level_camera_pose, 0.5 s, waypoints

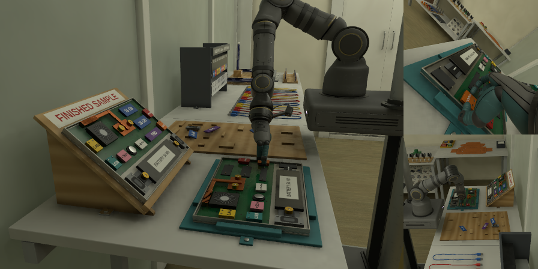R 163 345 838, 3 100 -3, -24 -2 -97, 12, tips 15 22 89, 16 56 90, 5 38 53. Base. Camera 1124, 0 30 95, 100 1 0
R541586460503600497476498403012t500500500i500500500m500500500 B500500500

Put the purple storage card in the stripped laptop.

R540584459503600497476498403016t499497501i499503501m500500505
